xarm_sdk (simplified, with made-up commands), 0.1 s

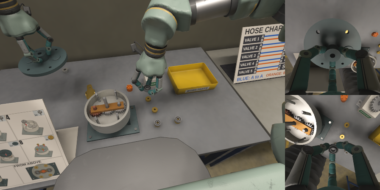R 424 -91 190, 0 12 -99, 0 -99 -12, 22, tips 0 -17 146, 18 9 147, -18 9 146. L 589 275 261, 0 0 -100, 50 -87 0, 33, tips 0 25 145, 22 -12 146, -20 -12 146. Camera 101 -13 574, 60 -11 -79, -18 -98 0
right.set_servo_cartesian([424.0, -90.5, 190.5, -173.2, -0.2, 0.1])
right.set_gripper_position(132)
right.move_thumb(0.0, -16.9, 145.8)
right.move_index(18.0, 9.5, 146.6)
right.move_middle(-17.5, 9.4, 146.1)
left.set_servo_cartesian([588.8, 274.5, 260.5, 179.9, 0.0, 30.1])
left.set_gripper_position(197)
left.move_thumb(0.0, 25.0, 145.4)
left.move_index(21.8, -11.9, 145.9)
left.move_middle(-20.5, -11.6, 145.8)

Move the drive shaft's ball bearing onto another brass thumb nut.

right.set_servo_cartesian([427.4, -127.3, 119.7, -173.5, -0.1, 0.1])
right.set_gripper_position(43)
right.move_thumb(0.0, -5.6, 140.4)
right.move_index(0.3, 1.3, 137.6)
right.move_middle(-1.4, 1.0, 137.1)
left.set_servo_cartesian([588.7, 274.7, 262.7, 180.0, -0.1, 30.1])
left.set_gripper_position(110)
left.move_thumb(1.0, -2.4, 130.4)
left.move_index(-13.6, 11.8, 115.9)
left.move_middle(10.6, 4.4, 125.8)
